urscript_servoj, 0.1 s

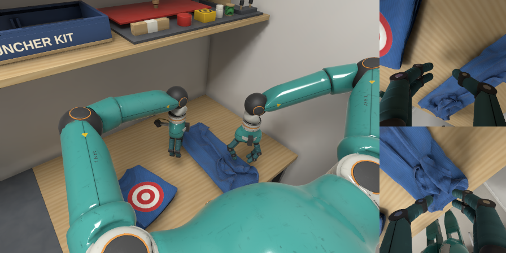R joints 121 76 -109 126 -81 64 2, 391 -210 105, -1 1 -100, -39 -92 -1, 36, tips 0 -27 145, 12 26 146, -12 25 146. L joints 109 36 -85 85 -83 79 38, 506 3 106, 2 -3 -100, 84 -54 3, 37, tips 0 27 145, 12 -26 147, -12 -26 146. Torso joints 443. Base. Camera -79 192 738, 71 -28 -65, -34 -94 3
servoj([2.1059, 1.3231, -1.9011, 2.2005, -1.4215, 1.1202, 0.0383]) # right
rq_move(183) # right
set_thumb([0.000, -0.027, 0.145]) # right
set_index([0.012, 0.026, 0.146]) # right
set_middle([-0.012, 0.025, 0.146]) # right
servoj([1.9100, 0.6367, -1.4836, 1.4910, -1.4513, 1.3751, 0.6702]) # left
rq_move(181) # left
set_thumb([0.000, 0.027, 0.145]) # left
set_index([0.012, -0.026, 0.147]) # left
set_middle([-0.012, -0.026, 0.146]) # left
set_torso([0.443])
set_base([0.000, 0.000, 0.0000])

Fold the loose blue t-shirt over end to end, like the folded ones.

servoj([2.0925, 1.3828, -1.9125, 2.2225, -1.4306, 1.1123, 0.1368]) # right
servoj([1.9275, 0.6006, -1.4820, 1.5801, -1.4621, 1.3528, 0.9220]) # left
rq_move(182) # left
set_middle([-0.012, -0.027, 0.146]) # left
set_base([0.000, 0.000, 0.0001])
